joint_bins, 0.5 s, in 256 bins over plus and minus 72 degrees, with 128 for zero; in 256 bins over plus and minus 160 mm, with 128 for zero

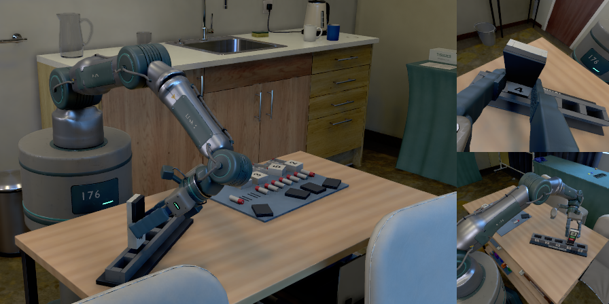R joints -7 66 55 -28 103 -30, 611 -47 100, -59 -53 -61, -67 74 -1, 46. Torso joints 124. Base. Camera 1773 -577 697, -80 51 -32, 53 84 2

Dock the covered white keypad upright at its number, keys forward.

128 129 127 128 127 128 124 128 128 128 128
